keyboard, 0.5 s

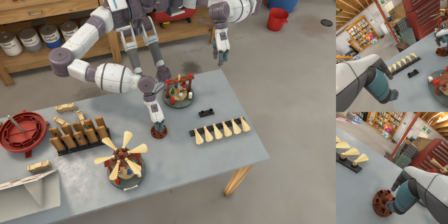R -50 1233 727, 2 100 -6, 27 -6 -96, 21, tips 21 30 153, 22 89 155, 8 54 93. L 276 1026 1024, 0 100 -5, -30 5 95, 22, tips 21 -28 153, 22 -87 155, 9 -54 93. Base. Camera 1299, 0 83 55, 100 0 0

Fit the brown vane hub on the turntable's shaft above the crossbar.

R> f16 s1 x10 thumb 0 6 0 index 2 -6 0
